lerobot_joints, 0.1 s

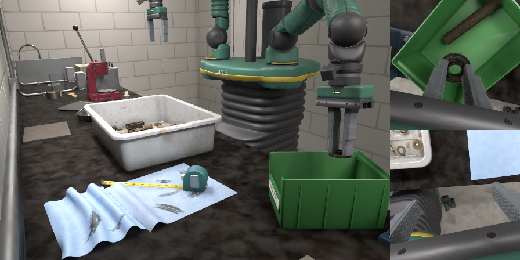R joints 29 -10 -5 115 -1 74 -34, 299 -360 393, 0 0 -100, 0 -100 0, 110. L joints 62 62 28 57 -29 58 -46, 466 665 156, 10 11 -99, -17 -98 -13, 24. Torso joints 752. Base. Camera 1120 968 420, -58 -75 -31, -78 62 -3
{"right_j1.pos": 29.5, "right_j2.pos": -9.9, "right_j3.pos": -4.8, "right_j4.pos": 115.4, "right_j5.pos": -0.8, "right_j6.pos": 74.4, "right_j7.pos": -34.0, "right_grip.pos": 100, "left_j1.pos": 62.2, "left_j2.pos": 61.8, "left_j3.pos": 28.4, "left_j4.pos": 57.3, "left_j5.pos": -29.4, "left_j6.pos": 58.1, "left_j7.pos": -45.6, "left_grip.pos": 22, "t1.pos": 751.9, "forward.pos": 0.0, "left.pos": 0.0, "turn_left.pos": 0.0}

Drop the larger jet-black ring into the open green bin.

{"right_j1.pos": 29.5, "right_j2.pos": -9.8, "right_j3.pos": -4.9, "right_j4.pos": 115.4, "right_j5.pos": -0.8, "right_j6.pos": 74.4, "right_j7.pos": -34.1, "right_grip.pos": 100, "left_j1.pos": 61.4, "left_j2.pos": 66.3, "left_j3.pos": 26.7, "left_j4.pos": 56.5, "left_j5.pos": -30.3, "left_j6.pos": 53.6, "left_j7.pos": -45.3, "left_grip.pos": 0, "t1.pos": 751.9, "forward.pos": 0.0, "left.pos": 0.1, "turn_left.pos": 0.0}
